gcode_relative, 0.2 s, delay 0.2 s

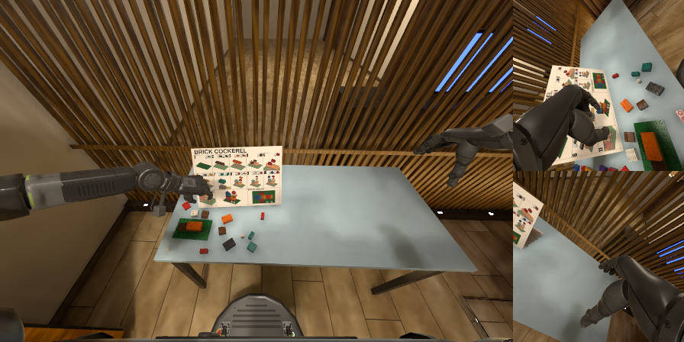R 395 -469 444, 0 0 -100, 100 0 0, 96, tips 15 -12 123, 21 106 124, 4 106 125, -13 107 122, -28 104 102. L 449 210 209, 20 6 -98, -29 96 0, 25, tips 15 -20 124, 15 -75 126, 7 -44 74, -10 -40 66, -21 -39 59. Base. Head 0 46. Camera 72 -1 757, 69 0 -72, 0 -100 0

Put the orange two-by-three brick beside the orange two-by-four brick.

T2 G91 G1 X3.4 Y-8.4 Z-16.3 A-0.7 B1.6 C12.5 S24.9
